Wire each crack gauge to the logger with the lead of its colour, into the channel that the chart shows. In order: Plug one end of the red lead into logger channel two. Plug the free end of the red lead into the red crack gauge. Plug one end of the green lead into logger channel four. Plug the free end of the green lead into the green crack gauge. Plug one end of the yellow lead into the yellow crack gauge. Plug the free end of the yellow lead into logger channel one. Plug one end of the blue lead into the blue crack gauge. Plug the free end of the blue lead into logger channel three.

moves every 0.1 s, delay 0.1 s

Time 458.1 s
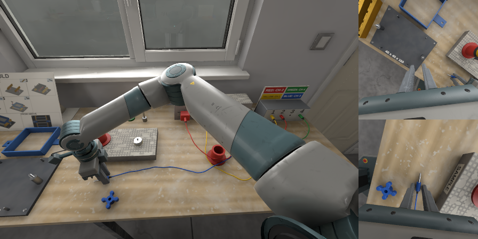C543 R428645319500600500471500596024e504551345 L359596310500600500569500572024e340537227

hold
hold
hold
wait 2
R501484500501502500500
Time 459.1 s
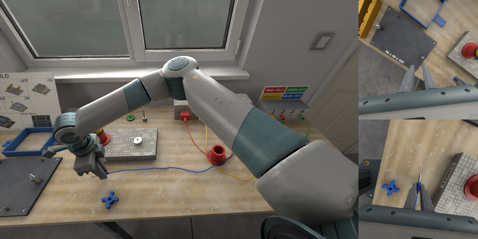C543 R428632319499600500477499597012e506543346 L359596310500600500569500572024e340537227

R518429500500512499500e518455503
R531435501499513499500e530457507
R544444501499512499500
R557458503499513500500
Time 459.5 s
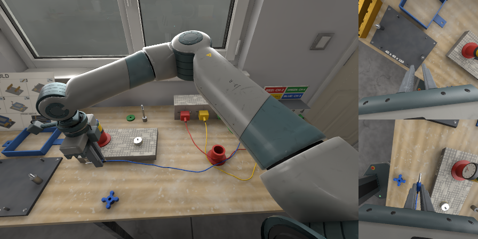C543 R436611319500600500492499600012e515528348 L359596310500600500569500572024e340537228

R567471504500513500500
R572484504500513500500e564484515
R575493504499513499500e565489513
R576498504499513499500
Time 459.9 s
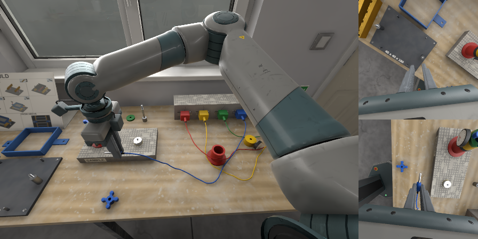C543 R457603321499600501506499600012e535521352 L358596310500600500569500572024e340537227

R576500504499513499500
R577500504500513499500
R577501504500513499500
R577501504499512499500e575500496
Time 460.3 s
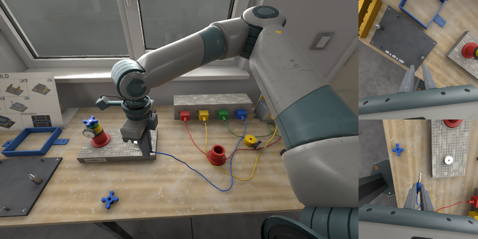C543 R481603322499600501521499598012e559520354 L358596310500600500569500572024e340537227

R576501504499512499500e578502492
R576500504499513499500
R576500504500513499500
R576500504500513499500
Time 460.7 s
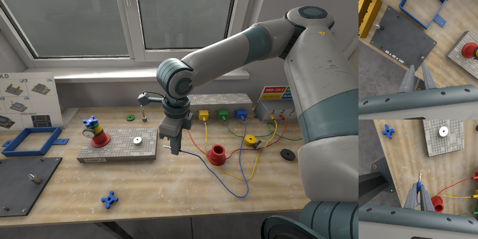C543 R506603324499600500535500594012e585521351 L358596310500600500569500572024e339537227

R576500504500513499500
R575500505500513499500e585516464
R575501507500513499500e584520457
R575500510500513499500e583522449
